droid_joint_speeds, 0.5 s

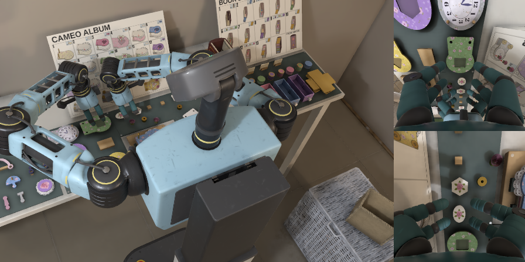R joints 85 -10 -112 48 -86 83 59, 513 21 34, -1 -23 -97, -100 0 1, 31, tips 19 -23 109, 19 24 109, -19 23 109, -19 -23 109. L joints 92 41 -107 92 -80 65 47, 504 145 76, -1 -21 -98, 100 0 -1, 48, tips 19 32 131, 19 -32 131, -19 -32 131, -19 32 131. Torso joints 691. Base. Camera -371 351 1204, 48 -36 -80, -46 -88 12

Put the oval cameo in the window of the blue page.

[-0.01, -0.02, 0.00, -0.04, 0.00, 0.01, -0.01, 0.73, 0.000, 0.000, 0.000, 0.000, 0.000, 0.000, 0.000, 0.000, 0.000, 0.000, 0.000, 0.000, -0.01, 0.00, 0.00, -0.01, 0.00, 0.00, -0.01, 0.57, 0.000, 0.000, 0.000, 0.000, 0.000, 0.000, 0.000, 0.000, 0.000, 0.000, 0.000, 0.000, 0.000, 0.000, 0.000, 0.000]
